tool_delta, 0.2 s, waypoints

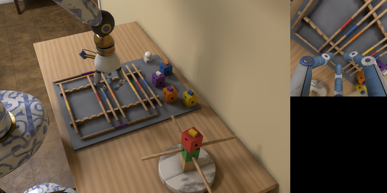R -125 671 772, 1 100 2, 76 -2 65, 25, tips 0 -21 146, 18 11 146, -17 10 146. Base. Camera 807, 0 68 73, 100 0 0

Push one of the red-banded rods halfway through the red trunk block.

R573489562503499531499t500502500i499500500m501500500 B500500500
